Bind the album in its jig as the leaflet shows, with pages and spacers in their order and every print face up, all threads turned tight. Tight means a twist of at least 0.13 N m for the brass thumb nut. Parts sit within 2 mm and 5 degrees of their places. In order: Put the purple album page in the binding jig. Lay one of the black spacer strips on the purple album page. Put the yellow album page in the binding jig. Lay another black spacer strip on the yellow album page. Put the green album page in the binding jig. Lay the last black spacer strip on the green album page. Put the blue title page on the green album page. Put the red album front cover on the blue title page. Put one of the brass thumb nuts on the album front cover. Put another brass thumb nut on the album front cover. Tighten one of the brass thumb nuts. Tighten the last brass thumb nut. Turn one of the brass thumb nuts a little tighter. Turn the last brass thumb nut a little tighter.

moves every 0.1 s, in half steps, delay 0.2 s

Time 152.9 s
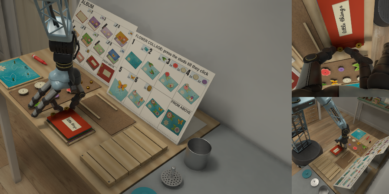C536 R439697499499600499421499438024t500475676i530624657m500522678r470624657e434537427

R503500499500410500500
R500500500500446500500
R500500500500480500500
hold
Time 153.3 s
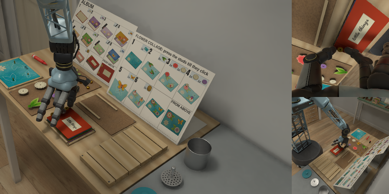C536 R439697498500600499469499405024t500475676i530624657m500522678r470624657e439541422

hold
Rt500501500m500498500
Rt500504500m500495500
hold
Rt500504500m500495500
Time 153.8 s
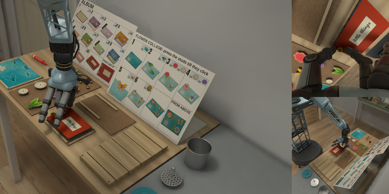C536 R439697498500600499470499405022t500476676i530624657m500521678r470624657e439541422

Rt500501500m500499500
Rt500502499i500499502m500495498r500499502
Rt500505498i500496504m500490496r500495504
Rt500508497i500493506m500486494r500493506
R500500500500504500500t500506498i500493506m500489496r500492506
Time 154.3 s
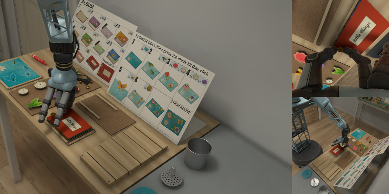C536 R439697498500600499470499405014t500479675i530624658m500517678r470623658e439541422

R500500500500522500500t500507498i500492506m500489496r500492506
R499500502500544500500i500492506r500492506
R497500501500570500500i500492506m500488496r500492505
R497500501500588500500i500492505m500487495r500492505
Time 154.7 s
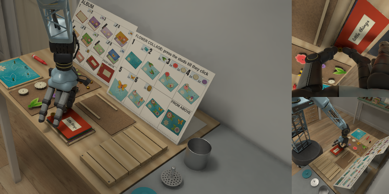C536 R439697498500600499456499410012t500480675i530615665m500516677r470614665e438540423

R497500501500600500500t500507497i500492505r500492505
R497500501500602500500t500508497i500492505r500492505
R497500501500604500500i500492505r500492504
R497500501500606500500i500493504r500491504
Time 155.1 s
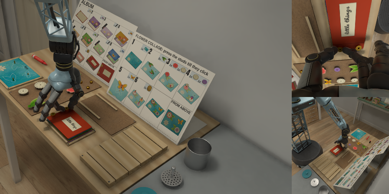C536 R439697498499600500410499456012t500481675i530605671m500516677r470604671e432536429

R499500502500610500500i500496502r500493504
R499500502500612500500
R497500501500614500500
R497500501500616500500i500498500
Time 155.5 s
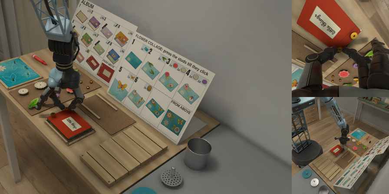C536 R439697498499600501405498532012t500480675i530599675m500515677r470596676e424531435

R497500501497618501500
R499502502497618501500i500497501r500499500
R497502501498618499500
R498500499500618500500
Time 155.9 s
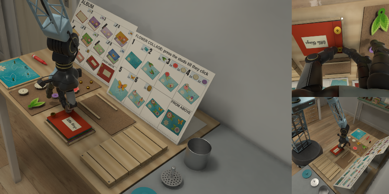C536 R439697499499600501450498587011t500480675i530597675m500515677r470595676e417529441

R498500499500620500500
R498502499500620500500t500507498i500499500m500491497
R498502499498620499500t500504499i500503498m500497499r500505498e437504543
R496502499497620501500i500508496r500509495
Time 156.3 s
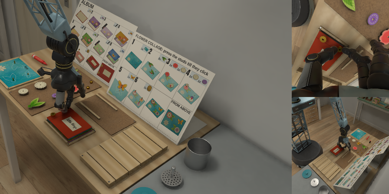C536 R439697499500600502541498591011t500480675i530595676m500514677r470594676e405528450

R496502499497618501500i500511495m500496499r500511494
R498502499498618499500i500510495r500510495
R499502497498618499500t500503499i500507496m500494498r500507496
R497502497498618499500r500505497
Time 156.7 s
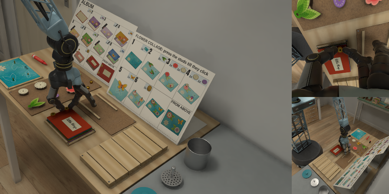C536 R439697499501600501595499530012t500481675i530605671m500516678r470605671e393529457

R497504495497616501500i500503498m500493498
R495504496497612501500t500501500
R495504496498608499500
R493504496498606499500
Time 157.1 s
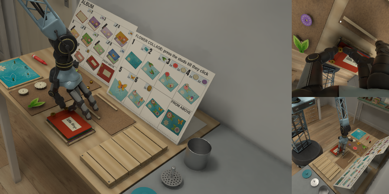C536 R440697499501600500587499450012t500482675i530609669m500517678r470609668e383533464

R492504497499604502500
R492504497499604502500e451528526
R494504498497602501500m500492497
R494506500497600501500
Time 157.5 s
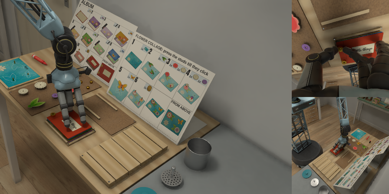C536 R440696498500600500530500405012t500482675i530609668m500517678r470610668e373537468

R496504501498596499500
R496504501498596499500m500493498
R496504501497596501500m500494498e446548524
R496506499499596502500t500502499e417580534
